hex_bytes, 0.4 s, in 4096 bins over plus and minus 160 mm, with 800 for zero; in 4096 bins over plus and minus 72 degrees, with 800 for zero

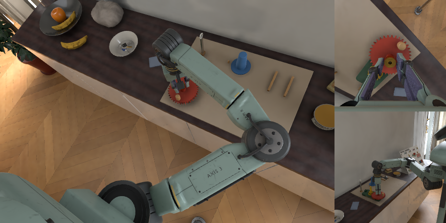R -105 732 385, 0 100 0, -98 0 -21, 32. Base. Camera 816, -20 92 35, 98 21 0

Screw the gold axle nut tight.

8008008007FF7FF7FAFF2800800800
